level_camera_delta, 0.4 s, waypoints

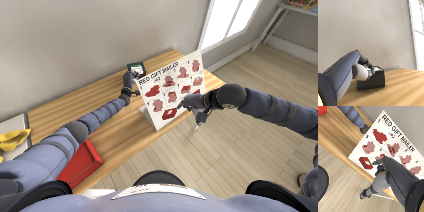R 130 464 275, 5 100 -5, -67 7 74, 72, tips 16 -12 123, 15 106 124, 7 43 74, -10 40 66, -21 39 60. L -143 544 640, 43 38 82, 34 77 -54, 0, tips 13 -42 124, 17 -52 125, 7 -43 68, -9 -40 59, -21 -39 54. Base. Head 0 55. Camera 1430, 0 82 57, 100 0 0

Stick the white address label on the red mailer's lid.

R500500498500500500499t500500500i500499501m500500500r500500500l500500500 L498432460510501502500t504492498i501507498m500499496r500500499l500498498 B500500500 E500500
